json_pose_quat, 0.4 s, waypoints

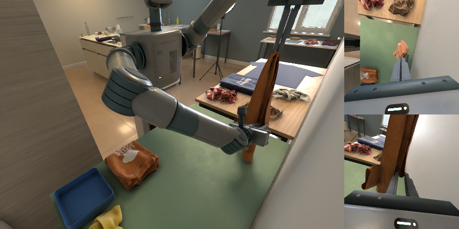R 677 1 265, 8 94 -33, 98 -2 19, 22. L 636 32 570, -3 10 -99, 95 31 0, 3. Base. Camera 778 -614 699, -59 57 -57, 71 70 -4
{"right": {"position": [0.677, 0.001, 0.265], "rotation": [0.346, -0.541, -0.608, -0.467], "gripper": 0.022}, "left": {"position": [0.636, 0.032, 0.570], "rotation": [0.041, -0.587, -0.808, -0.029], "gripper": 0.003}, "base": [0.000, 0.000, 0.000]}

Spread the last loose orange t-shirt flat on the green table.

{"right": {"position": [0.679, 0.011, 0.261], "rotation": [0.345, -0.542, -0.608, -0.467], "gripper": 0.014}, "left": {"gripper": 0.000}}
